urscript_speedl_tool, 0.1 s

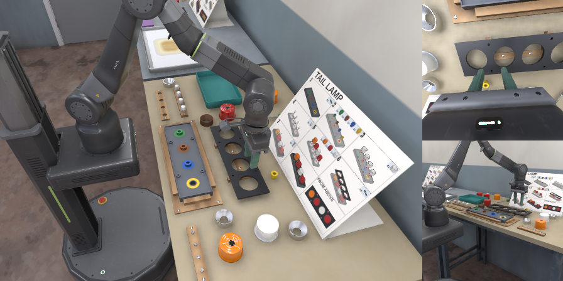R 121 681 639, -1 100 0, -25 0 97, 40. Base. Camera 760, 0 69 73, 100 0 0

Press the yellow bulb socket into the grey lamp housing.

speedl(in_tool([-0.186, -0.076, 0.022, -0.02, -0.03, 0.00]), a=5)
rq_move(163)
set_base([0.000, 0.000, 0.00])
